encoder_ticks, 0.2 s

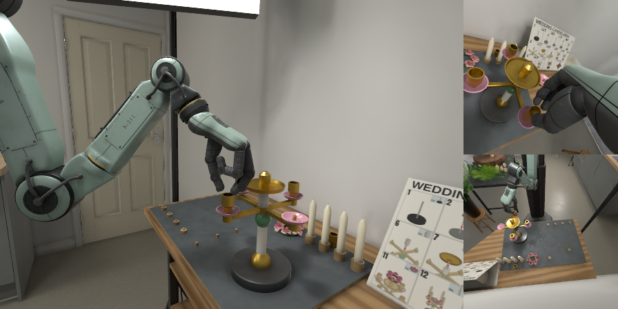R joints 23 8 133 -14 -106 15, 494 -205 1115, 0 0 -100, 70 -71 0, 16, tips 19 39 149, 31 74 150, 8 75 150, -13 48 79. Torso joints 783. Base. Camera 211 -643 1277, 55 82 -18, 83 -55 3
2305,2142,3564,1886,841,2215,16,19,39,149,31,74,150,8,75,150,-13,48,79,783,0,0,2048

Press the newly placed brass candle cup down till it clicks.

2304,2142,3563,1886,842,2216,10,19,43,148,31,70,149,8,72,149,-13,48,79,783,0,0,2048
